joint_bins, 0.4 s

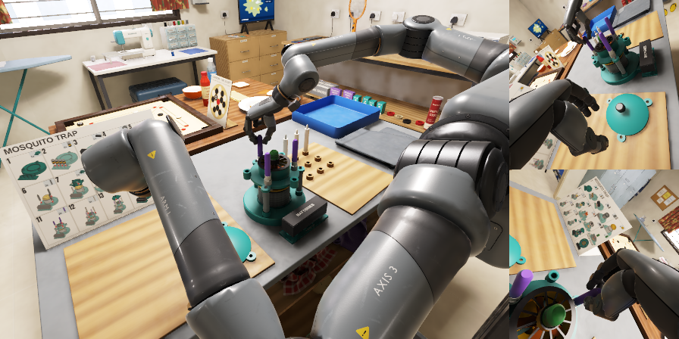R joints 98 34 -84 83 -104 52 -142, 566 137 218, 9 -3 -100, 77 63 5, 11, tips 17 31 122, 24 57 124, 6 60 124, -14 43 56. L joints -19 68 35 116 102 -84 -39, 421 447 204, 0 0 -100, -64 77 0, 45, tips 17 -16 124, 26 -78 125, 6 -78 124, -15 -78 121. Torso joints 603. Base. Camera -22 574 598, 68 -48 -55, -60 -80 -4

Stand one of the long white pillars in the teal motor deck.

133 131 133 127 136 134 123 101 128 121 128 129 139 128 128 137 128 128 127 134 127 127 129 128 128 127 128 121 128 128 128 128 128 128 128 128 128 128 128 128 128 128 128 128
